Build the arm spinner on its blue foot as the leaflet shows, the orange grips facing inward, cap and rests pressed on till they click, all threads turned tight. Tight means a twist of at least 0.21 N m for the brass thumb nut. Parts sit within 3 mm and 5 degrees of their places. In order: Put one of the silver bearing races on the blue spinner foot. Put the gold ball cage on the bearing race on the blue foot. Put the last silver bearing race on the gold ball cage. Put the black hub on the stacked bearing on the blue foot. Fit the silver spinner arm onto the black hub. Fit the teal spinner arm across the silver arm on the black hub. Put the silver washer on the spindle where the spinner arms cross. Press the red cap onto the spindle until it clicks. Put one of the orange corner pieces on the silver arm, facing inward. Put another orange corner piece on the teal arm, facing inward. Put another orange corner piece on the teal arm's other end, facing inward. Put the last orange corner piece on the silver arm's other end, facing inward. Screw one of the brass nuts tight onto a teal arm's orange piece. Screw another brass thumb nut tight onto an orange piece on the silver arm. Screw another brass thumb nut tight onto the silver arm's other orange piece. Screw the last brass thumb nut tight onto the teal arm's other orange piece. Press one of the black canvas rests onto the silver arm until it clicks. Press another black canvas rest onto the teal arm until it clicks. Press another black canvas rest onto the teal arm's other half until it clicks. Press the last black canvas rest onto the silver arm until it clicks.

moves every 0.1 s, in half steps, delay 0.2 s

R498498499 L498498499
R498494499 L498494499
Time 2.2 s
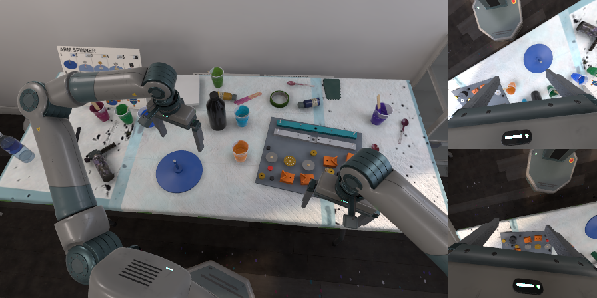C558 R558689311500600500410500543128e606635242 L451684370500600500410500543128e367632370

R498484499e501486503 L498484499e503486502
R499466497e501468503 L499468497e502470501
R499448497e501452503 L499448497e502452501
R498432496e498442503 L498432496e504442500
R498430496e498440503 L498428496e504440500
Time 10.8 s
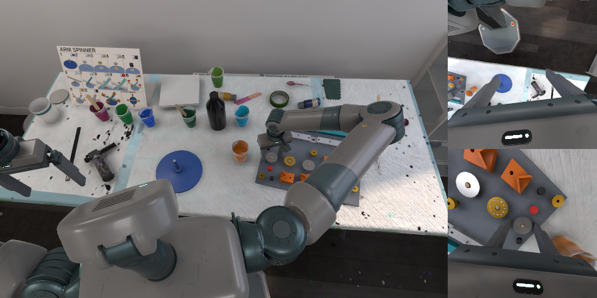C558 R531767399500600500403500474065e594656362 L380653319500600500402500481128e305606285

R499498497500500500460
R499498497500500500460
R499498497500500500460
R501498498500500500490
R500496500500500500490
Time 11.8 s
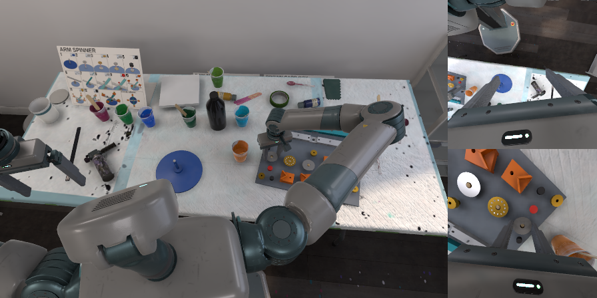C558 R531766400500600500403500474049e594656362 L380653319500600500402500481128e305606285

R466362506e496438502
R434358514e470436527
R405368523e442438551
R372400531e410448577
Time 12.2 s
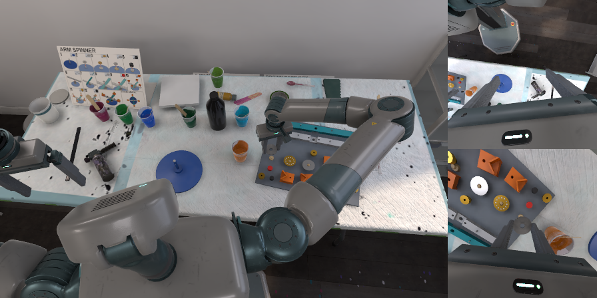C558 R527746401500600500403500475049e595646361 L380653319500600500402500481128e305606285

R352430538e385462592
R334460536e365474599
R328480531e352486596
R322492518e348492587
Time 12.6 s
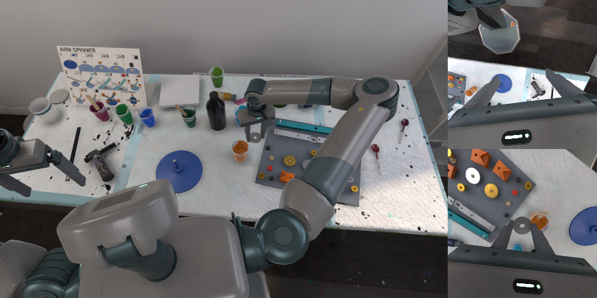C558 R506733406501600499403501475049e580639373 L380653319500600500402500481128e305606285

R321496503e346496576
R322498487e346498564
R325498470
R329498452
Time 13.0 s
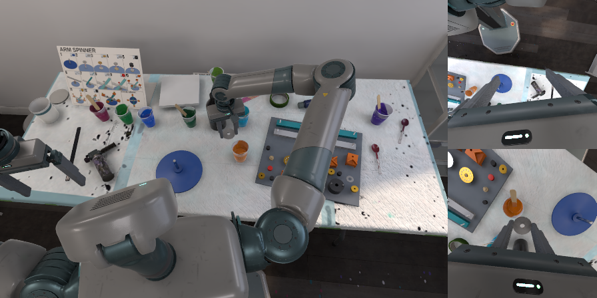C558 R479732408501600499403501475049e556638386 L380653319500600500402500481128e305606285

R332498438
R340502428e352504526
R349510425e354508518
R366520428e366514511
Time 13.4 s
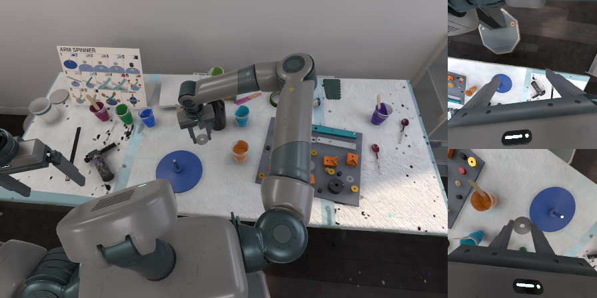C558 R456732401501600500403501475049e538638391 L380653319500600500402500481128e305606285

R384532436
R413544451
R438550463
R465548477
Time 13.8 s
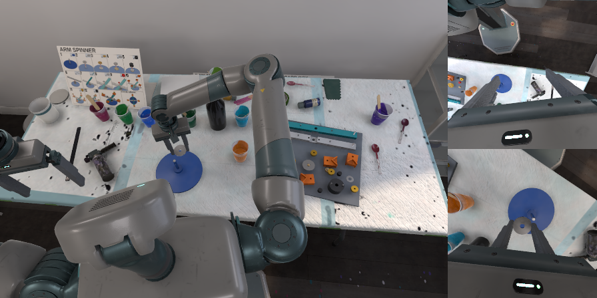C558 R433737390501600500403501474049e513641393 L380654319500600500402500481128e305606285

R482540487
R492526493
hold
hold
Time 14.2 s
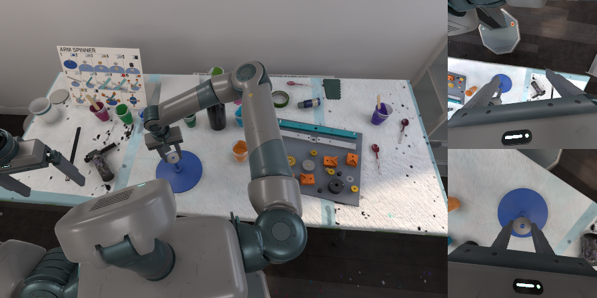C558 R428744387500600500403500474049e507646393 L380653319500600500402500481128e305606285

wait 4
R504498498
R505498499
hold
hold
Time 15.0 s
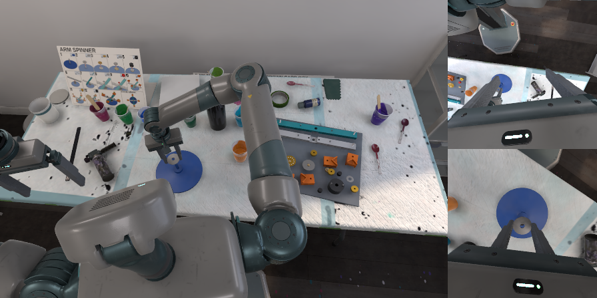C558 R428744387500600500403500474049e507647393 L380653319500600500402500481128e305606285

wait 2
R502504497
R502510497
R502518497
R504524498
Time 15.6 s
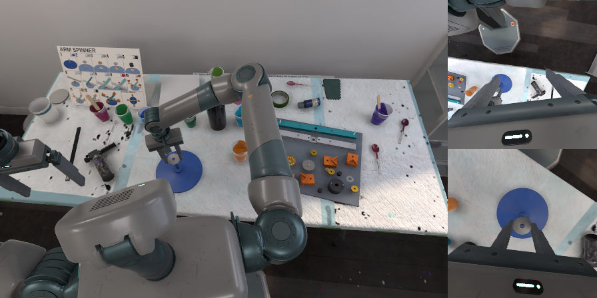C558 R428745387500600500403500474049e507647393 L380653319500600500402500481128e305606285

R504540498
R503556499e491536499
R503574499e485548498
R503580499502500501490e483552497
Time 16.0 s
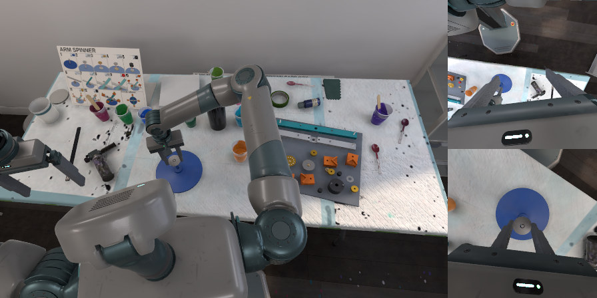C558 R428749387500600500403500475048e507651393 L380653319500600500402500481128e305606285

R503570499502500501490e488546497
R503556499502500501490
R501532498
hold
